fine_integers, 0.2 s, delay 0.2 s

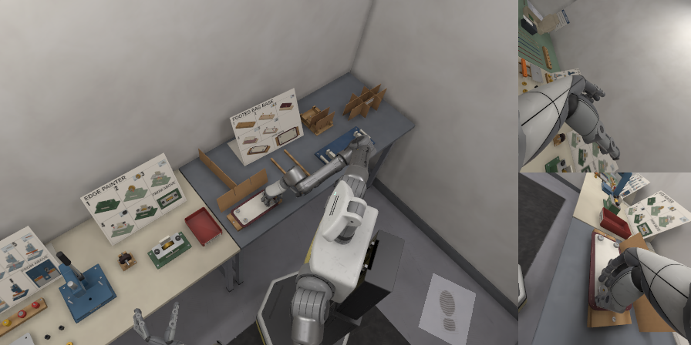R 392 -300 44, 0 -2 -100, 79 62 -1, 26, tips 15 29 134, 26 72 135, 6 71 136, -11 45 67. L 508 451 488, 57 -81 17, -82 -57 2, 104, tips 9 10 133, 25 -112 135, 7 -113 135, -11 -113 131. Base. Camera 146 596 1735, 19 -51 -84, -91 -41 4
39211,-29986,4381,13712,28198,-266,2592,1507,2922,13396,2558,7215,13488,644,7053,13554,-1068,4490,6729,50793,45090,48807,14773,-7488,17420,10370,877,988,13310,2492,-11247,13484,651,-11253,13532,-1136,-11314,13132,0,0,0

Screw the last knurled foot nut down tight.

39307,-30380,4401,3912,31195,-82,2451,1496,3060,13399,2530,7111,13462,649,7110,13582,-1065,4311,7119,50815,45099,48794,14775,-7499,17417,10370,877,986,13311,2492,-11248,13484,651,-11251,13532,-1136,-11314,13132,-10,-12,-4
